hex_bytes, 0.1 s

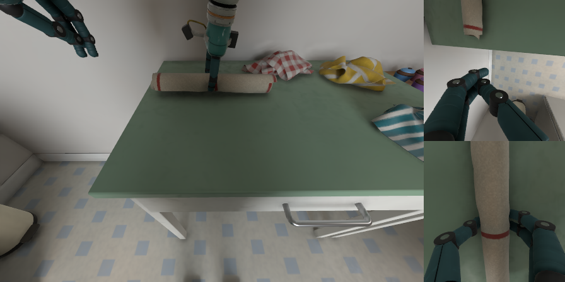R -3 203 420, -14 98 13, 0 -13 99, 40, tips 0 -28 145, 12 30 147, -12 29 147. L -249 91 298, -1 94 35, 0 35 -94, 0, tips 0 -29 138, 12 -18 151, -12 -17 151. Base. Head 0 49. Camera 1041, 0 75 66, 100 0 0

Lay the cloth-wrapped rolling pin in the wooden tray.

7FF7F17A5800800800CC3800800800800800800800800800800800800800800800FFF8008027F2800800800800800800800800800800800
